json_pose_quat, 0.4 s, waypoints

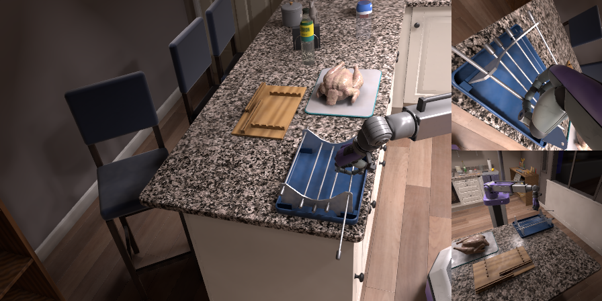R 493 484 118, -10 -35 -93, 95 24 -19, 0, tips 17 39 104, 20 53 103, 7 32 73, -8 29 66, -17 31 58. Base. Camera 28 1486 1072, 57 -57 -59, -77 -61 -16
{"arm": {"position": [0.493, 0.484, 0.118], "rotation": [0.066, 0.591, 0.785, -0.171], "gripper": 0.000, "thumb": [0.017, 0.039, 0.104], "index": [0.020, 0.053, 0.103], "middle": [0.007, 0.032, 0.073], "ring": [-0.008, 0.029, 0.066], "little": [-0.017, 0.031, 0.058]}, "base": [0.000, 0.000, 0.000]}

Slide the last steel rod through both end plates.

{"arm": {"position": [0.495, 0.471, 0.107], "rotation": [0.008, 0.597, 0.792, -0.128], "thumb": [0.018, 0.042, 0.101], "index": [0.020, 0.050, 0.101], "ring": [-0.009, 0.030, 0.065], "little": [-0.016, 0.030, 0.060]}, "base": [0.000, -0.001, 0.000]}
